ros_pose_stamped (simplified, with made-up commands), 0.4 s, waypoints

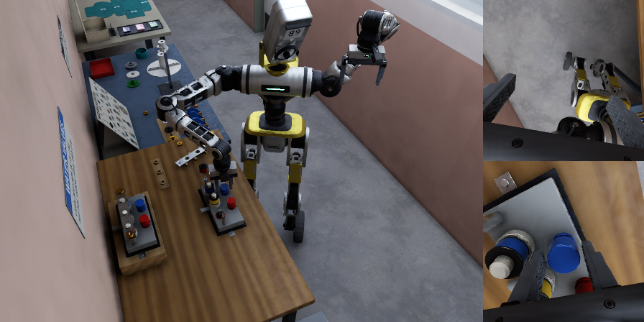R 421 -179 935, 0 0 -100, -31 95 0, 44. L 274 297 1380, 0 0 -100, 0 -100 0, 110. Base. Camera 1439 64 2097, -71 -12 -70, -14 99 -3
right_pose: {position: {x: 0.4212, y: -0.1787, z: 0.9346}, orientation: {x: 0.157, y: -0.988, z: 0.000, w: 0.000}}
right_gripper: {position: 0.0441}
left_pose: {position: {x: 0.2738, y: 0.2966, z: 1.3803}, orientation: {x: 1.000, y: 0.000, z: 0.000, w: 0.000}}
left_gripper: {position: 0.1100}
base: {forward: 0.0000, left: 0.0000, turn_left: 0.000}

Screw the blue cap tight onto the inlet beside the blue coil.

right_pose: {position: {x: 0.4211, y: -0.1786, z: 0.9348}, orientation: {x: 0.558, y: -0.830, z: 0.000, w: 0.000}}
left_pose: {position: {x: 0.2738, y: 0.2965, z: 1.3803}, orientation: {x: 1.000, y: 0.000, z: 0.000, w: 0.000}}
